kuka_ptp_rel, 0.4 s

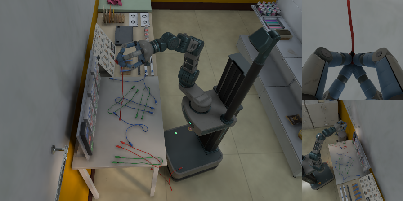R joints 74 -109 0 64 30 28 -58, 601 2 1487, 99 15 -8, -5 71 70, 6, tips 0 -15 155, 14 0 155, 0 10 152, -10 0 153. Torso joints 578. Base. Camera 750 764 2189, -23 -57 -79, -94 33 4

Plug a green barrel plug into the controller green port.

PTP_REL {A1 1.02, A2 -5.55, A3 1.85, A4 -7.00, A5 5.24, A6 1.77, A7 -4.51}
GRIP(0.0)
